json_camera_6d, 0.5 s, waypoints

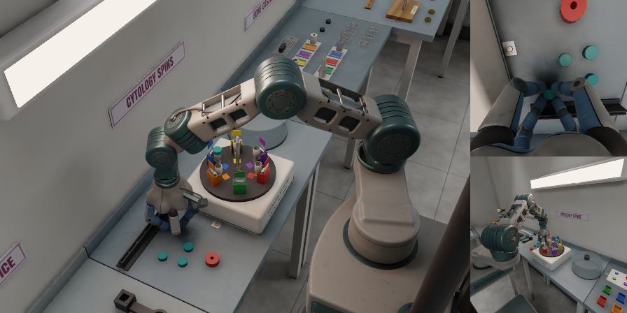R -154 168 1307, 1 72 70, -97 17 -16, 24, tips 0 -20 158, 20 0 157, 0 23 157, -19 0 157. Base. Camera 1055, -1 -72 -69
{"arm": {"position": [-0.154, 0.168, 1.307], "rotation": [0.233, 0.677, -0.698, -0.972, 0.172, -0.157], "gripper": 0.024, "thumb": [0.000, -0.020, 0.158], "index": [0.020, 0.000, 0.157], "middle": [0.000, 0.023, 0.157], "ring": [-0.019, 0.000, 0.157]}, "base": [0.000, 0.000, 0.000]}

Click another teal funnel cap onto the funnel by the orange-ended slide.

{"arm": {"position": [-0.148, 0.130, 1.279], "rotation": [0.231, 0.676, -0.700, -0.973, 0.171, -0.157], "gripper": 0.037, "thumb": [0.000, -0.020, 0.158], "index": [0.018, 0.000, 0.156], "middle": [0.000, 0.038, 0.156], "ring": [-0.017, 0.000, 0.156]}, "base": [0.000, 0.000, 0.000]}
